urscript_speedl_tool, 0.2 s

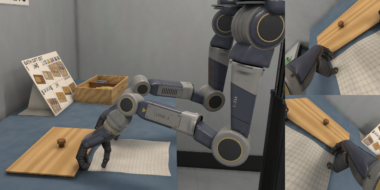R -121 456 1080, -3 100 -4, -100 -2 8, 35, tips 15 22 124, 21 72 126, 4 72 125, -12 73 121, -27 74 110. L -140 456 862, 0 100 1, 100 0 -8, 35, tips 15 -22 125, 21 -72 125, 4 -72 125, -13 -73 122, -27 -75 109. Base. Camera 475, 0 26 97, 100 -2 0

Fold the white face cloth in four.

speedl(in_tool([-0.003, 0.000, 0.014, -0.05, -0.03, 0.00]), a=5) # right
rq_move(161) # right
set_thumb([0.000, 0.000, 0.000]) # right
set_index([0.000, 0.000, 0.000]) # right
set_middle([0.000, 0.000, 0.000]) # right
set_ring([0.000, 0.000, 0.000]) # right
set_little([0.000, 0.000, 0.000]) # right
speedl(in_tool([0.001, 0.000, 0.013, 0.00, 0.00, 0.00]), a=5) # left
rq_move(161) # left
set_thumb([0.000, 0.000, 0.000]) # left
set_index([0.000, 0.000, 0.000]) # left
set_middle([0.000, 0.000, 0.000]) # left
set_ring([0.000, 0.000, 0.000]) # left
set_little([0.000, 0.000, 0.000]) # left
set_base([0.000, 0.000, 0.00])
